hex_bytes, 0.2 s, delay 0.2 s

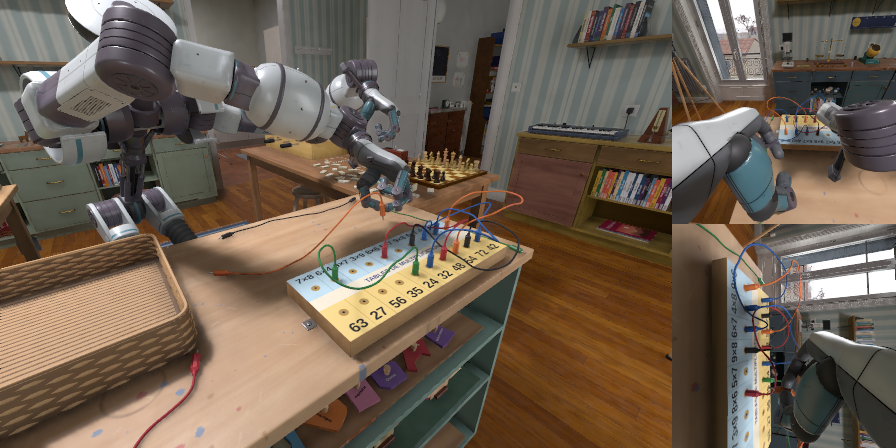R 97 244 611, -20 64 -74, 95 -7 -31, 0, tips 24 43 133, 28 69 135, 8 56 79. L 108 149 903, -27 88 -39, -83 -1 55, 11, tips 24 -36 134, 26 -81 135, 9 -54 93. Camera 372, -1 41 91, 100 2 0

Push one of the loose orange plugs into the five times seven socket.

86686F8738057EF80DFFF7FE7F48027FF80C8098008008008027FF801800800800E77800800800800800800800800800
